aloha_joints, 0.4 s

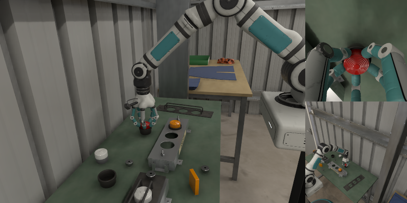R joints -1 41 91 0 48 78, 651 8 53, 0 0 -100, 22 -98 0, 42, tips 0 -27 146, 27 -8 146, 17 24 146, -18 24 145, -27 -8 146. Torso joints 691. Base. Camera 338 824 490, 29 -89 -35, -95 -30 -4
[-0.013, 0.719, 1.585, 0.000, 0.837, 1.367, 0.27, 0.000, -0.027, 0.146, 0.027, -0.008, 0.146, 0.017, 0.024, 0.146, -0.018, 0.024, 0.145, -0.027, -0.008, 0.146, 0.691, 0.000, 0.000, 0.000]

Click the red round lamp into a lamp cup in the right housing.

[-0.038, 0.493, 1.819, -0.001, 0.711, 1.411, 0.17, 0.000, -0.013, 0.140, 0.007, -0.002, 0.136, 0.005, 0.006, 0.136, -0.005, 0.007, 0.136, -0.006, -0.002, 0.135, 0.692, 0.000, 0.000, 0.000]
